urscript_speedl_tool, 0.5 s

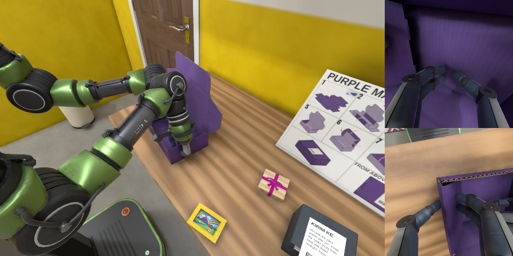R -61 490 389, -12 97 20, -51 -23 83, 25, tips 0 -22 145, 12 20 146, -12 20 147. L -78 526 522, 39 90 -21, -53 40 75, 13, tips 0 15 145, 12 -15 147, -12 -14 147. Base. Camera 1371, -2 71 70, 100 3 0

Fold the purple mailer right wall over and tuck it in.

speedl(in_tool([0.000, 0.000, 0.000, 0.00, 0.00, 0.00]), a=5) # right
rq_move(250) # right
set_thumb([0.000, 0.024, -0.008]) # right
set_index([0.000, -0.016, -0.004]) # right
set_middle([0.000, -0.018, -0.008]) # right
speedl(in_tool([0.000, 0.000, 0.000, 0.00, 0.00, 0.00]), a=5) # left
rq_move(194) # left
set_thumb([0.000, -0.002, 0.002]) # left
set_index([0.000, 0.000, 0.000]) # left
set_middle([0.000, 0.000, 0.000]) # left
set_base([0.000, 0.000, 0.000])
